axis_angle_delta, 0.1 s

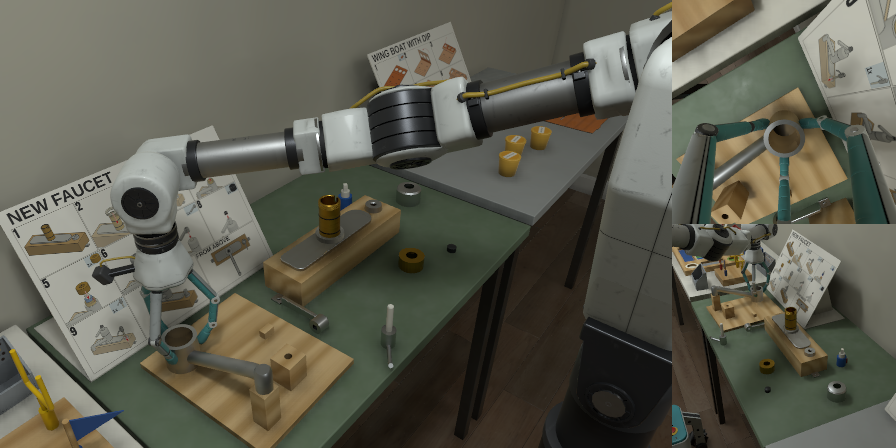R 586 194 53, 0 0 -100, 54 -84 0, 50, tips 0 -31 198, 27 16 199, -27 16 199. Base. Camera -18 521 718, 53 -64 -56, -77 -64 0

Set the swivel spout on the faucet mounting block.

position: 0.0 -0.2 2.7; rotation: 0.80 0.29 0.52 0.2; gripper: 3.5; thumb: 0.0 2.9 -0.9; index: -3.7 -2.4 -1.5; middle: 3.7 -2.3 -1.5
base: 0.0 0.0 0.0
